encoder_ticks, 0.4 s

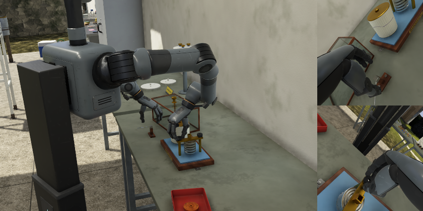R joints 85 40 -121 74 -37 70 41, 446 -96 128, 0 0 -100, -95 30 0, 17, tips 16 28 123, 25 62 124, 6 61 124, -13 42 57. L joints 33 66 -60 102 76 -33 -15, 549 224 92, 0 0 -100, -62 78 0, 64, tips 17 -6 124, 27 -87 125, 6 -87 124, -16 -87 121. Torso joints 832. Base. Camera -629 -1216 837, 61 71 -34, 74 -67 -6
3017,2497,677,2893,1632,2841,2515,17,16,28,123,25,62,124,6,61,124,-13,42,57,2424,2799,1369,3207,2907,1675,1873,64,17,-6,124,27,-87,125,6,-87,124,-16,-87,121,832,0,0,2048

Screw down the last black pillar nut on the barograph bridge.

2970,2691,691,3101,1732,2485,2859,2,19,49,116,24,52,121,6,52,120,-13,41,57,2424,2800,1369,3208,2908,1674,1873,64,16,-7,124,27,-87,125,6,-87,124,-16,-88,121,832,0,0,2048
